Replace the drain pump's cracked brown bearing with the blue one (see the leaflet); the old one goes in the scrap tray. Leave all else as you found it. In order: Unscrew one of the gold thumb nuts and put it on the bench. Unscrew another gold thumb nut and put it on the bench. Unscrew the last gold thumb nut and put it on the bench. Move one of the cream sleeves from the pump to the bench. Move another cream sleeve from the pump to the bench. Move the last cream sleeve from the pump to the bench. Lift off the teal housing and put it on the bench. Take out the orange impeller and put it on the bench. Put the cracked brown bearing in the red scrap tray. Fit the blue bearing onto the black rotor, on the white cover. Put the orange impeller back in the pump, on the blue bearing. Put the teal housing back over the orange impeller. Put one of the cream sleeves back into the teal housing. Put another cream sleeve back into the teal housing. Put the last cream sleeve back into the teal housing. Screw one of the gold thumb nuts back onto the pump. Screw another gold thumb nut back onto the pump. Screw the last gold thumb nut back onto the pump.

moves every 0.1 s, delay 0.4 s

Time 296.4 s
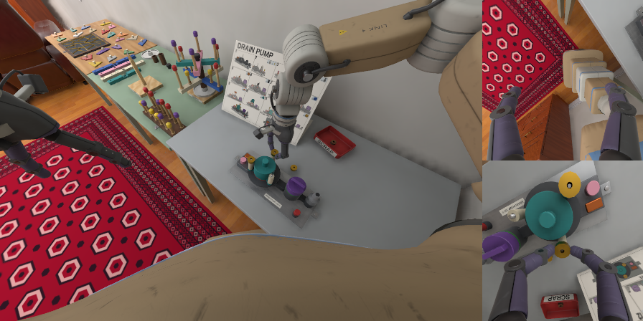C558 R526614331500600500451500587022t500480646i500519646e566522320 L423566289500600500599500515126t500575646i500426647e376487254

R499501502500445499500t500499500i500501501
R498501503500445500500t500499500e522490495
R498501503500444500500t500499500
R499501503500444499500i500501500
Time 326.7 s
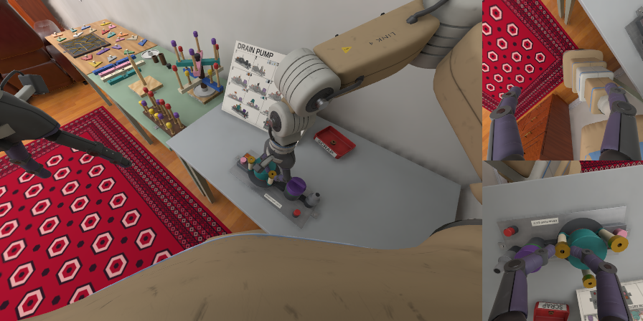C558 R522614310500600500437500578018t500482645i500517645e562521320 L423566289500600500599500515126t500575646i500426647e376487254

R499500502500475500500t500499500i500501500
R499499503500456500500t500497500i500503500
R499500503500448499500t500497500i500502499e522493497
R498500503500446499500i500501499
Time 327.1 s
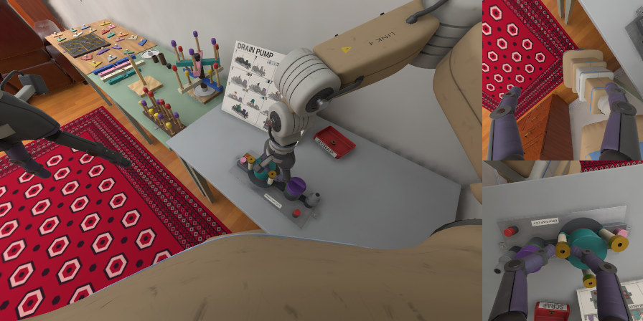C558 R522614310500600500434500575020t500482645i500518646e562521320 L423566289500600500599500515126t500575646i500426647e376487254

R497501502500446500500
R498501502500445500500t500499500i500501500
R499502503500445499500t500498500i500502500
R499502503500446499500i500502501e520493497
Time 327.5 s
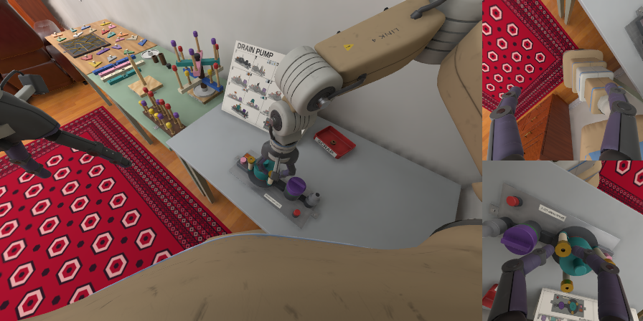C558 R522613310500600500401500512026t500478645i500521646e561519320 L423566289500600500599500515126t500575646i500426647e376487254

R498501503500445499500i500502501
R498501502500444500500
R498502502500445500500t500499500
R499501503500445500500
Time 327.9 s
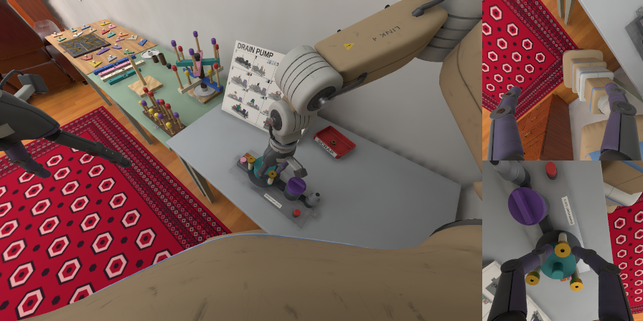C558 R522613310500600500422500437029t500477646i500522646e561517319 L423566289500600500599500515126t500575646i500426647e376487254

R499501503500445500500e522494497
R498501503501446499500
R498501502501445499500
R498501503500444500500
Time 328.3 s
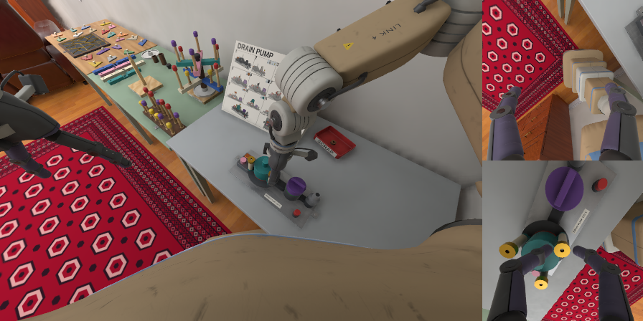C558 R522613310500600500494500400031t500476646i500524647e561516319 L423566289500600500599500515126t500575646i500426647e376487254

R499502503500445500500
R499502503500445499500e522494498
R498502502500445499500
R498501503500445500500
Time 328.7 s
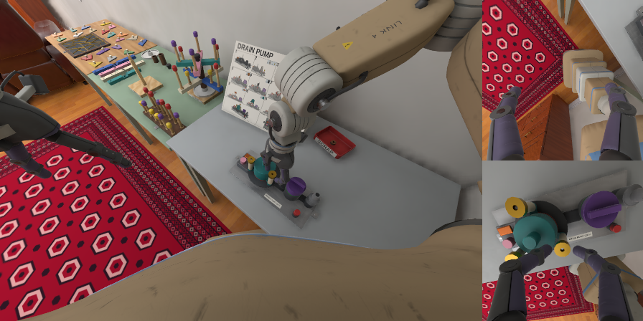C558 R522613310500600500569500427031t500476646i500524647e560514319 L423566289500600500599500515126t500575646i500426647e376487254

R498501503500446500500e522493497
R499501503500446500500
R499501503500445499500
R499501503500445500500
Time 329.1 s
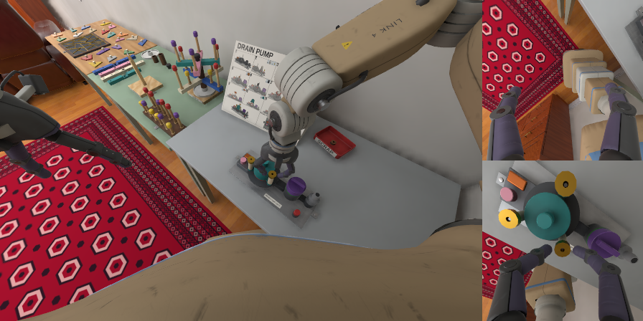C558 R522613310500600500600500501031t500476646i500524647e559513318 L423566289500600500599500515126t500575646i500426647e376487254

R499502503500445500500
R499502503501444500500e519493497
R498503503501444499500
R498504502500450499500
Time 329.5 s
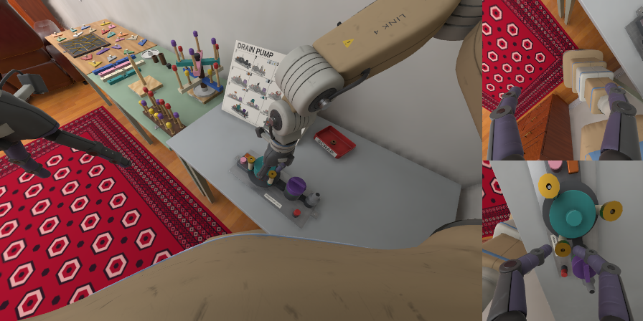C558 R522613310500600500569500573031t500476646i500524647e558510317 L423566289500600500599500515126t500575646i500426647e376487254

R498503503500467500500
hold
hold
hold
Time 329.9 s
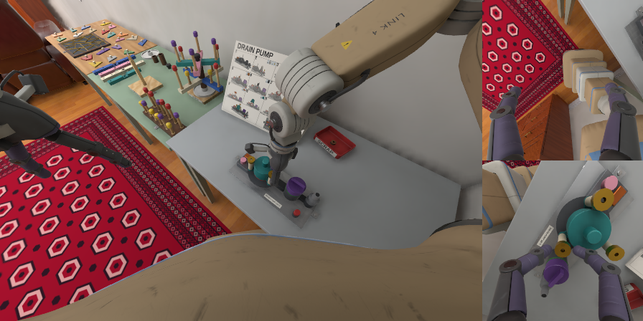C558 R522614310500600500494500600031t500476646i500524647e556509317 L423566289500600500599500515126t500575646i500426647e376487254

R498501503500501499500t500504500i500495500
R498501503499502499500
R498501503499503499500i500495500
R499502502500503499500t500504501i500496500
R499502502500505500500i500499500
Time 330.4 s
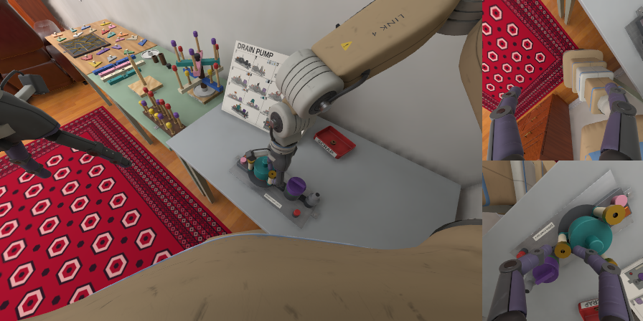C558 R522614310500600500485500599031t500476646i500523647e556509316 L423566289500600500599500515126t500575646i500426647e376487254

R498501502500510500500t500502499i500495498
R498501503500528500500t500507496i500485494
R499502503500547499500t500513494i500477490
R499502503500556499500t500514494i500476490e524501501
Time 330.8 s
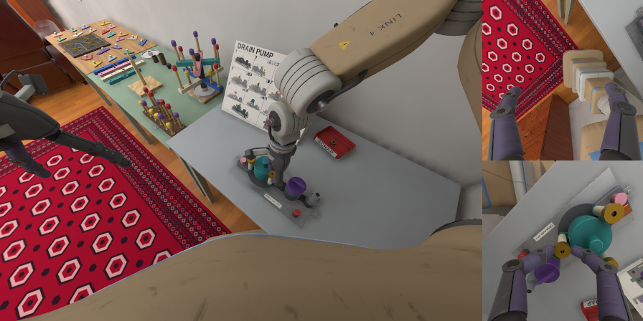C558 R522614310500600500489500599022t500480646i500519647e557509317 L423566289500600500599500515126t500575646i500426647e376487254

R499501502500559499500
R499501502500558500500
R499501502501559500500
R498501502501559499500t500514495e524502501
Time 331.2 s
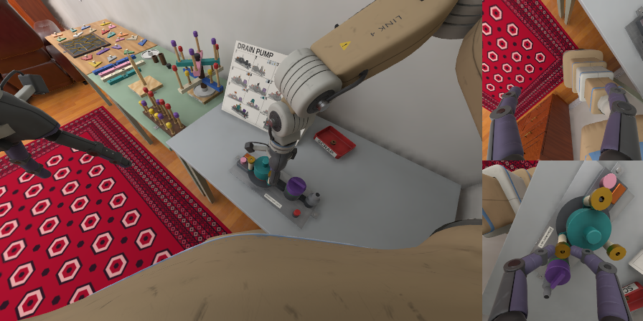C558 R522614310500600499539500592018t500482645i500517646e557511317 L423566289500600500599500515126t500575646i500426647e376487254

R498501502500559500500
R498501502500558500500
R498501502500557500500e523502500
R498501502500558500500
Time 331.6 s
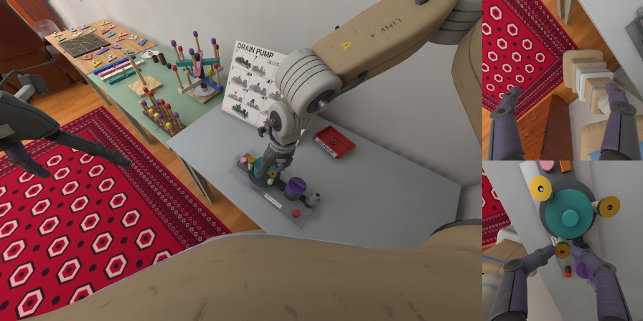C558 R522614310500600500596500530018t500482645i500517646e558513318 L423566289500600500599500515126t500575646i500426647e376487253

R498501502500558500500
R498502502500559500500
R497502503500557499500e524503501
R497501503500559499500
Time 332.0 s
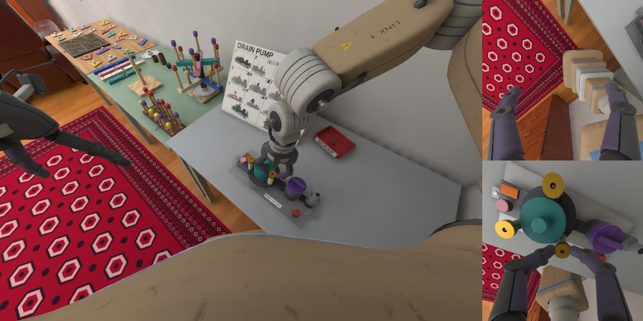C558 R522614310500600500585500447018t500482645i500517646e559514318 L423566289500600500599500515126t500575646i500426647e376487253

R498501503500559500500
R498502503500558500500e526503500
R498502503500558500500
R498501503500558500500
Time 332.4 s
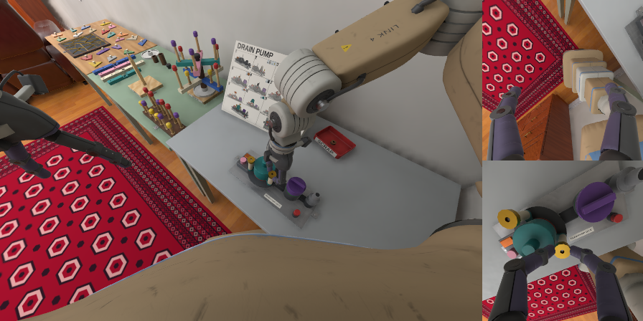C558 R522614310501600500513500401018t500482645i500517646e559516319 L423566289500600500599500515126t500575646i500426647e376487254

R498502503500558500500
R498502503500560500500e526504500
R498501503500559499500
R499502503500557499500
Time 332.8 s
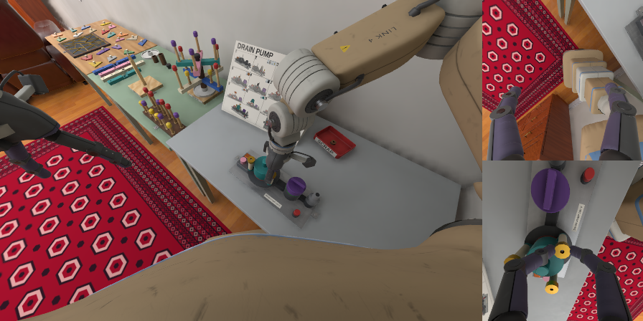C558 R522614310500600500434500425018t500482645i500516646e561518320 L423566289500600500599500515126t500575646i500426647e376487254

R499502503500558500500
R499501503500558500500e526502499
R499502503500554500500
R499502503500534500500
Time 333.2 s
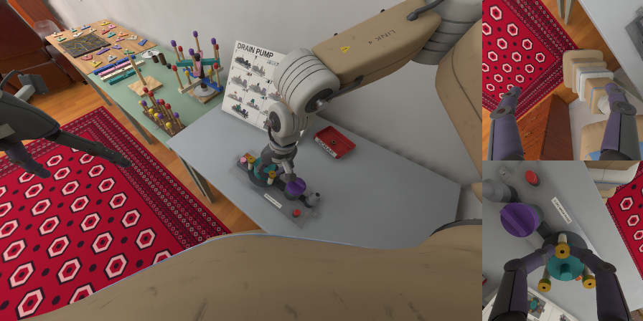C558 R522614310501600500400501504018t500482645i500517646e561520320 L423566289500600500599500515126t500575646i500426647e376487254

hold
R499502503500502499500
hold
hold
